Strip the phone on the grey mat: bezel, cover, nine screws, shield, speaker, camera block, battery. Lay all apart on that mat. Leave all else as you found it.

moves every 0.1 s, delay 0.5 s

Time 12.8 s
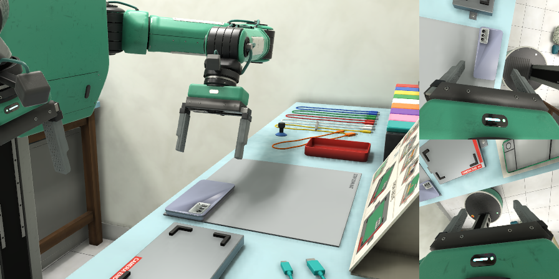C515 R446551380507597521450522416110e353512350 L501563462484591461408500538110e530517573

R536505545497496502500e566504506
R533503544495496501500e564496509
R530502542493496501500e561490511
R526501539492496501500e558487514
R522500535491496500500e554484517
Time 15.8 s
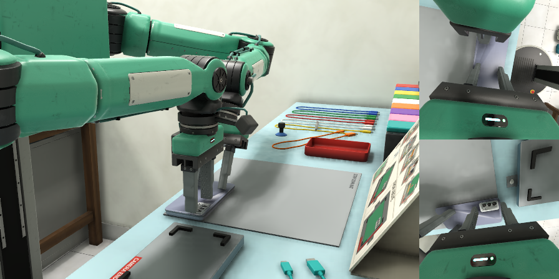C515 R495579437500600500461500408054e440518363 L501579460484591461408500539040e529526572

R500500500
hold
R499500500500500499496
hold
R499500501500500500496
R499498501
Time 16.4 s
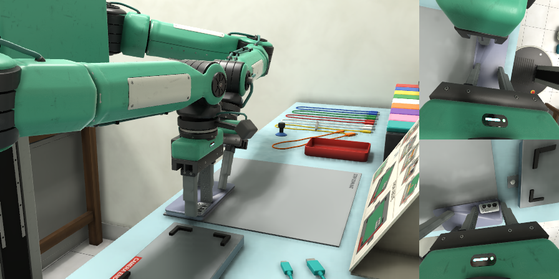C515 R495580437500600500461500408054e440519363 L501579460484590460408500539040e529526572

R500496500500500500496
R500495500
R500495501500500500496
R499496501
hold
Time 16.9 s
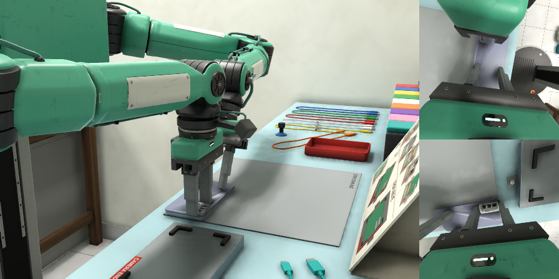C515 R495580437500600500460500408046e440519363 L501579460483590460408500539040e529526572

hold
hold
hold
R500499500500500500503
hold
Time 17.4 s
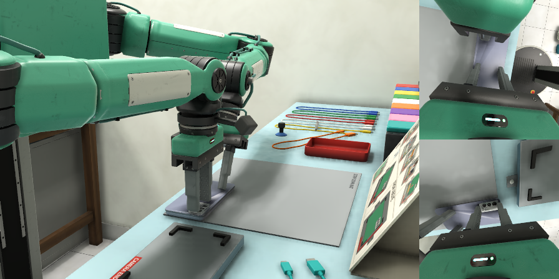C515 R495579437500600500461500408038e440518363 L501579460483590460408500539040e529526572

R499499501500500500496
hold
hold
hold
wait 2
R500499500500500500517
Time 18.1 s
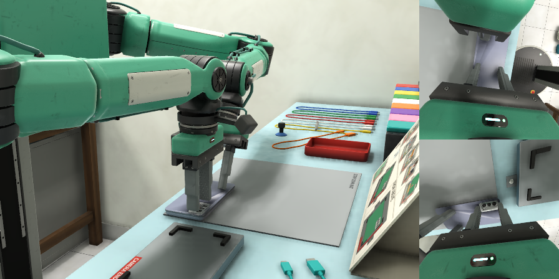C515 R495579437500600500460500408037e440518363 L501579460483590460408500539040e529526572

hold
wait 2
R499501500
R499504500
R499505501
R500505501
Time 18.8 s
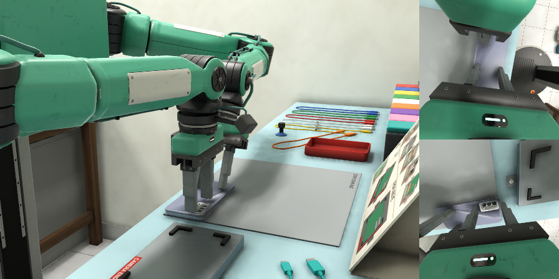C515 R495578437500600500461500408054e440518363 L501579460483590460408500539040e529526572

R500503500
hold
hold
R499501500500500500496
hold
R499500501500500500496
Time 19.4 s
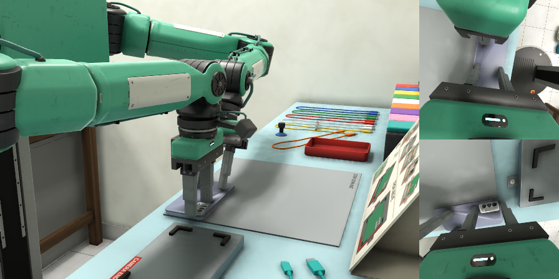C515 R495580437500600500461500408054e440519363 L501579460483590460408500539040e529526572

hold
R500501501500500500496
hold
R500500500500500499496
hold
hold
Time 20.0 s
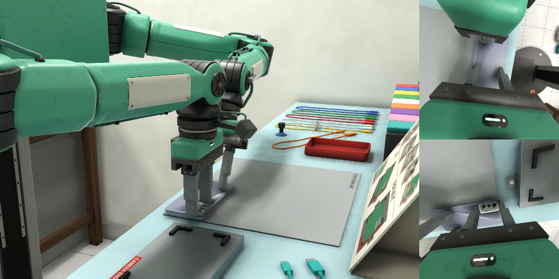C515 R495580437500600500460500408046e440519363 L501579460484590460408500539040e529526572

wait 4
R499498501
R499497501
R500497500
R500497500
R500497500
hold
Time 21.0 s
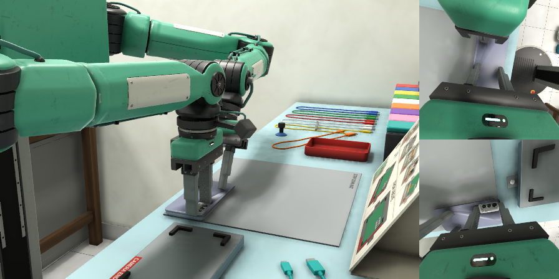C515 R495580437500600500461500408045e440519363 L501579460484590460408500539040e529526572

hold
hold
R505494499 L500500502505499498500e502493491
R512490497 L501495504509499496540
R525493493 L502491507511500495540
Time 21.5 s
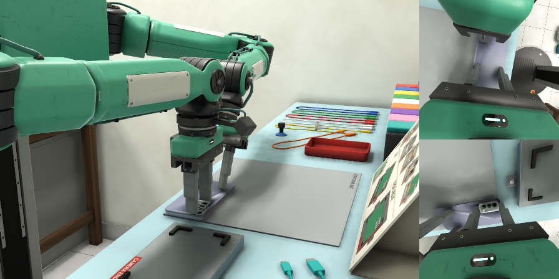C515 R495579437501600500461500408045e440518363 L501579460483590460408500539040e529526572

R534500490 L503488510512500495537
R527508492500500500500 L505488515514500494500
R513514496 L506490517514500494500
R503514499 L504493512509500496500
R500509501 L501497505504500498500
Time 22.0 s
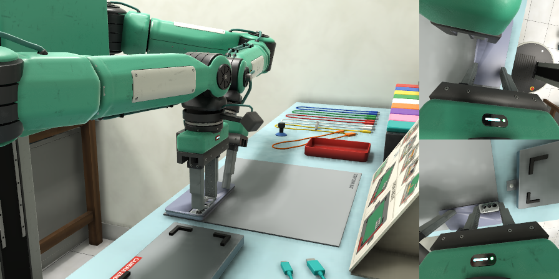C515 R499577436500600500461500408045e441517364 L502578461487594468407500538063e530523569

R499504501
hold
R499500500 L499499500
hold
hold
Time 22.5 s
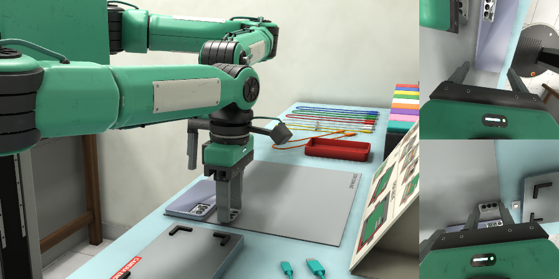C515 R508582433500600500461500408045e444519367 L504574467494599486407500538090e531514564

hold
L499500500
hold
L499500500
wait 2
R500499500500500500514
R500499500500500500511
hold
R499499501
R499495502503500498500
R500487503509500496500
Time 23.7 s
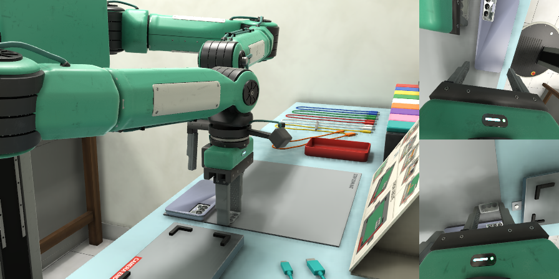C515 R508583433500600500461500408045e444520367 L504574467495599487408500538090e531514563

R499483504514500494500
R495484504516500493500
R490489505516500493500
R485493505516500493500
R482495506515500493460
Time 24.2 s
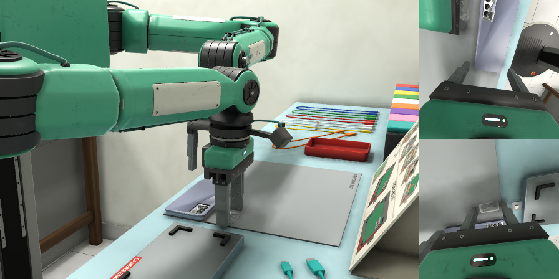C515 R509582433501600501461502408056e444520366 L504574467495599487408500538090e531514563

R481496506515500493460
R481496506516500494460 L498499498501500500500
R481496505516500494480 L497500494502500499500
R485497504512500495500 L496500491503500499500e500496482
R492498502506500497500 L495499491504500498500e500493480
